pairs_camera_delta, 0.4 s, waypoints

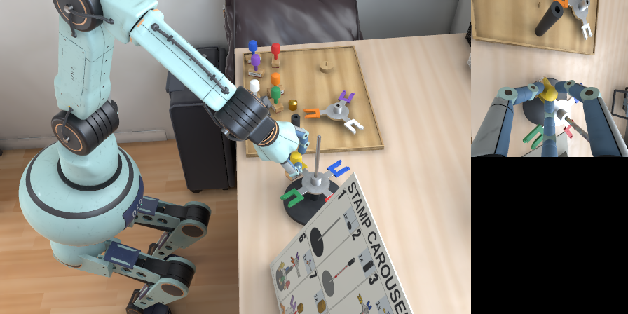R 132 0 1075, 48 31 82, 83 13 -54, 22, tips 0 -19 146, 17 9 146, -17 10 146. Base. Camera 1644, -7 -67 -74

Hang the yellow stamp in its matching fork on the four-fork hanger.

position x=+2 y=+5 z=+1 rotation rx=+0.5 ry=+0.9 rz=+0.1 grip=-14 thumb thumb_x=+0 thumb_y=+8 thumb_z=-3 index index_x=-8 index_y=-6 index_z=-4 middle middle_x=+10 middle_y=-5 middle_z=-5 | base forward=+0 left=+0 turn_left=+0.0
